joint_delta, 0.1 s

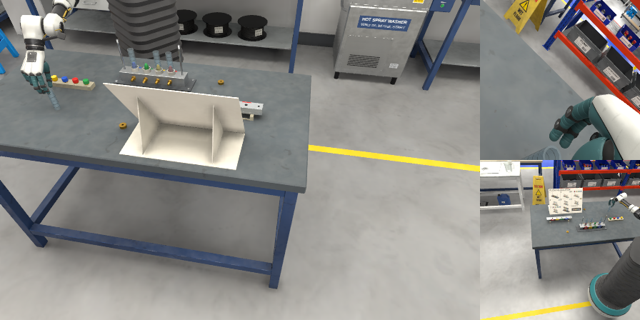R joints 35 45 46 27 -54 13, 486 -691 951, -1 0 -100, 77 -64 0, 28, tips 15 25 124, 24 68 125, 7 68 125, -10 40 66, -21 39 59. Torso joints 448. Base. Camera 1795 -829 1663, -53 46 -71, 65 76 1

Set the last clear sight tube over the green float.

R505492478496518493499t500501500m500500500r500500499l500500500 B500500500
